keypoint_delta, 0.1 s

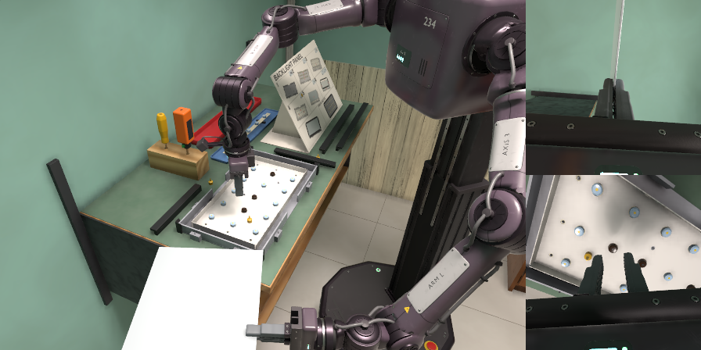R -72 663 841, -1 100 0, -14 -1 99, 26. L -26 687 421, -100 0 5, 0 -100 0, 1. Base. Camera 755, -1 59 81, 100 1 0

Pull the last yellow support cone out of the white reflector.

R522504469506499500494500498 L500500500500502501500493501 B500500500
